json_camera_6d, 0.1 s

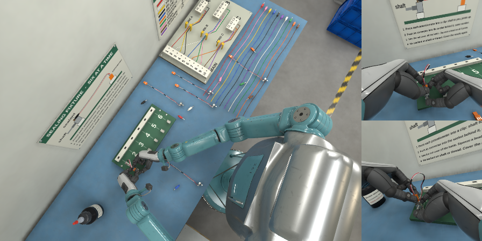R -204 231 1072, -53 77 36, -79 -60 12, 8, tips 15 31 124, 15 63 125, 7 45 62. L -215 228 1037, 19 -31 93, 91 40 -6, 0, tips 16 -37 124, 18 -54 126, 7 -45 63. Base. Camera 1139, 0 -20 -98
{"right": {"position": [-0.204, 0.231, 1.072], "rotation": [-0.309, 0.226, -0.924, -0.792, -0.599, 0.118], "gripper": 0.008, "thumb": [0.015, 0.031, 0.124], "index": [0.015, 0.063, 0.125], "middle": [0.007, 0.045, 0.062]}, "left": {"position": [-0.215, 0.228, 1.037], "rotation": [0.356, -0.864, -0.357, 0.914, 0.401, -0.057], "gripper": 0.000, "thumb": [0.016, -0.037, 0.124], "index": [0.018, -0.054, 0.126], "middle": [0.007, -0.045, 0.063]}, "base": [0.000, 0.000, 0.000]}

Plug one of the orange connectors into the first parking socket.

{"right": {"position": [-0.203, 0.233, 1.074], "rotation": [-0.310, 0.227, -0.923, -0.793, -0.598, 0.119], "gripper": 0.000, "thumb": [0.017, 0.045, 0.120], "index": [0.017, 0.048, 0.120], "middle": [0.007, 0.045, 0.062]}, "left": {"position": [-0.215, 0.228, 1.040], "rotation": [0.356, -0.864, -0.357, 0.914, 0.401, -0.057], "gripper": 0.000, "thumb": [0.019, -0.052, 0.119], "index": [0.019, -0.039, 0.120], "middle": [0.007, -0.045, 0.063]}, "base": [0.000, 0.000, 0.000]}
